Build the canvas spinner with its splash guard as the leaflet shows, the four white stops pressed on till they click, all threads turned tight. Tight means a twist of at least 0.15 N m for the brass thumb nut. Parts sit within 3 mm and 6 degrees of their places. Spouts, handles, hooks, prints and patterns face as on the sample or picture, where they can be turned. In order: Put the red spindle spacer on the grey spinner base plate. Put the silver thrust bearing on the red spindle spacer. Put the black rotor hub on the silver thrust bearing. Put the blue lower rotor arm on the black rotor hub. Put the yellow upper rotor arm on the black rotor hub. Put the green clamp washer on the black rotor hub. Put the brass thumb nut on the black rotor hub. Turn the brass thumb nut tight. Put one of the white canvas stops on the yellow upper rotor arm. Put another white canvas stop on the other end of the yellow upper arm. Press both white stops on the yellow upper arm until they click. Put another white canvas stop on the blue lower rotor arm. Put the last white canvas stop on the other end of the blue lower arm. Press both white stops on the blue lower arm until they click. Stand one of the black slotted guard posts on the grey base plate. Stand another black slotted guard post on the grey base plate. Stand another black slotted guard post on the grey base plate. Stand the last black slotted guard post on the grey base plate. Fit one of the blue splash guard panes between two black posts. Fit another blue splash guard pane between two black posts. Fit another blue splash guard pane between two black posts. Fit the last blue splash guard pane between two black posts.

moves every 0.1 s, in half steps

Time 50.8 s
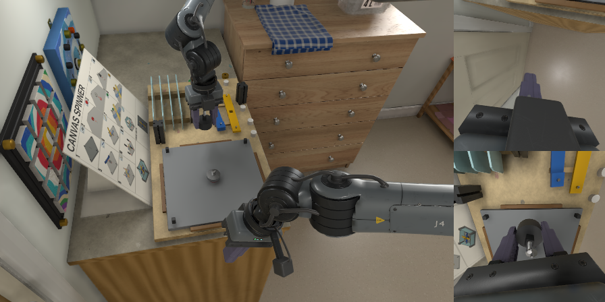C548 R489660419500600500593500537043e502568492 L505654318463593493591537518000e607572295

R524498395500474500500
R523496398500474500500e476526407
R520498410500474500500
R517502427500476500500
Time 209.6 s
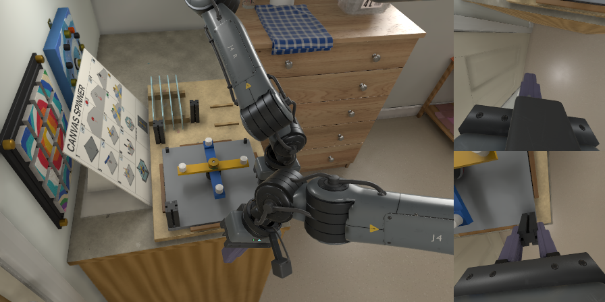C548 R533668365499600500598501520030e494566420 L505654318463593493591537518000e600569284

R501514502
R501516502
R501518502
R501520502
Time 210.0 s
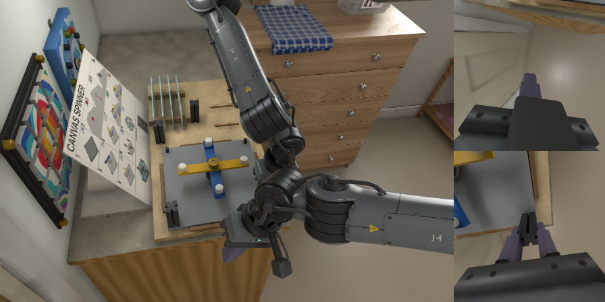C548 R533670365499600500598501520030e495567420 L505654318463593493591537518000e600569284

R501520502e513512508
R501522502e514516512
R501526502e514516510
Re512514506
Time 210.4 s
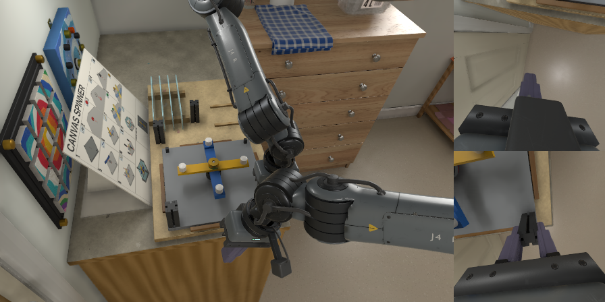C548 R533671365500600500598500521030e496569421 L504654318463593493591537518000e600569284

hold
R501526502
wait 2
R501520502
R501512502
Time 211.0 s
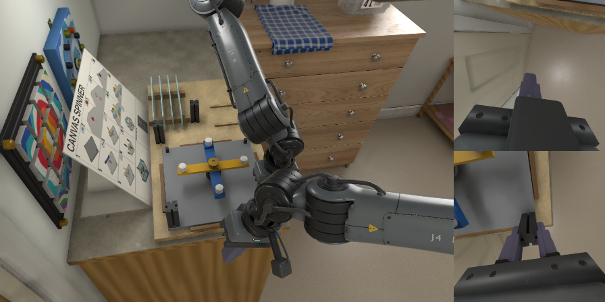C548 R533671365500600500598500521030e496569422 L505654318463593493591537518000e600569284

R501506502
R501500502500502500513
hold
hold
